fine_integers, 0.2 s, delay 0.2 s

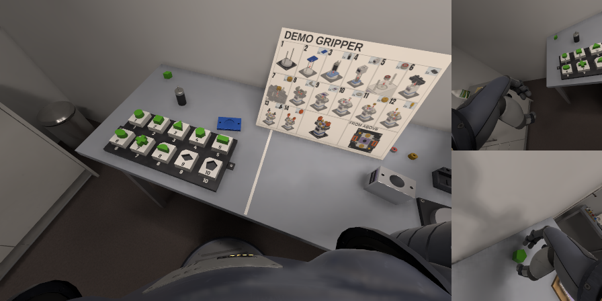R 302 -909 42, 0 0 -100, 0 -100 0, 44, tips 15 18 124, 24 76 125, 6 77 125, -10 40 66, -21 39 59. L 339 460 307, 0 0 -100, -100 0 0, 37, tips 15 -21 124, 24 -73 126, 6 -73 126, -10 -41 66, -21 -39 60. Base. Camera 119 -11 505, 54 -8 -84, -15 -99 0
30238,-90907,4228,-31386,35,-19,4431,1513,1752,12403,2376,7635,12546,599,7732,12515,-979,4007,6568,-2148,3886,5950,33946,46000,30727,-22200,22225,-39,3719,1454,-2086,12408,2378,-7317,12590,563,-7294,12562,-1001,-4065,6620,-2122,-3901,5961,0,0,0

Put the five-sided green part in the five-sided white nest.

30264,-91016,2685,-31391,40,-20,3102,1517,2211,12404,2374,7234,12545,596,7315,12513,-1075,4023,6605,-2088,3983,5952,33939,45984,30737,-22199,22224,-36,3726,1473,-2012,12411,2376,-7320,12588,561,-7297,12559,-1004,-4071,6619,-2095,-3894,5965,31,2,1
